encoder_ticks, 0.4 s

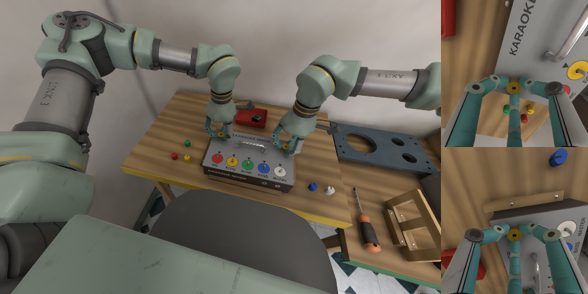R joints 103 28 -104 105 -110 95 85, 474 -109 72, 0 -1 -100, -77 63 0, 20, tips 0 -18 146, 16 8 146, -15 10 146. L joints 105 29 -108 106 -107 92 -83, 471 115 72, -1 0 -100, -64 -77 1, 20, tips 0 17 146, 16 -9 146, -15 -9 146. Torso joints 265. Base. Camera 98 19 494, 59 16 -79, 25 -97 0
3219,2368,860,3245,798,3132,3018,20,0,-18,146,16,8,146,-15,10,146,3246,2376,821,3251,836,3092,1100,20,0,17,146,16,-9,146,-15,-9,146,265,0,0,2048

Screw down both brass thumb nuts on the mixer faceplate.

3168,2381,934,3244,736,3206,3672,5,0,-4,139,-3,-2,134,1,-2,136,3283,2364,770,3255,872,3040,437,5,0,4,140,0,2,136,4,-2,135,266,0,0,2048
